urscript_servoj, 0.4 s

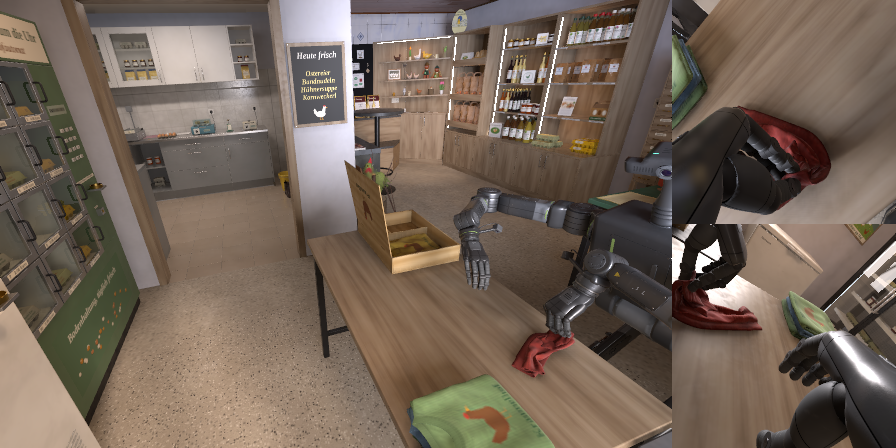R joints 98 67 -84 107 122 -47 -40, 500 -185 902, 12 29 -95, 35 88 31, 62, tips 15 8 124, 21 85 125, 4 85 125, -12 86 121, -28 88 109. L joints 102 27 -85 127 68 -93 89, 394 24 860, -19 3 -98, -97 17 19, 0, tips 15 -36 125, 21 -51 126, 4 -51 126, -13 -47 122, -27 -49 109. Torso joints 171. Base. Camera 1169 528 1543, -23 -88 -42, -96 28 -6
servoj([1.7158, 1.1678, -1.4721, 1.8670, 2.1332, -0.8179, -0.7042]) # right
rq_move(90) # right
set_thumb([0.015, 0.008, 0.124]) # right
set_index([0.021, 0.085, 0.125]) # right
set_middle([0.004, 0.085, 0.125]) # right
set_ring([-0.012, 0.086, 0.121]) # right
set_little([-0.028, 0.088, 0.109]) # right
servoj([1.7853, 0.4670, -1.4876, 2.2111, 1.1935, -1.6242, 1.5530]) # left
rq_move(254) # left
set_thumb([0.015, -0.036, 0.125]) # left
set_index([0.021, -0.051, 0.126]) # left
set_middle([0.004, -0.051, 0.126]) # left
set_ring([-0.013, -0.047, 0.122]) # left
set_little([-0.027, -0.049, 0.109]) # left
set_torso([0.171])
set_base([0.000, 0.000, 0.0000])

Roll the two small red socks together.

set_thumb([0.015, 0.007, 0.124]) # right
set_index([0.021, 0.084, 0.126]) # right
set_ring([-0.012, 0.086, 0.122]) # right
servoj([1.7960, 0.4550, -1.4621, 2.1302, 1.2840, -1.6413, 1.5115]) # left
rq_move(255) # left
set_thumb([0.017, -0.054, 0.119]) # left
set_index([0.020, -0.040, 0.122]) # left
set_middle([0.004, -0.046, 0.123]) # left
set_ring([-0.013, -0.048, 0.122]) # left
set_base([0.000, 0.000, 0.0001])
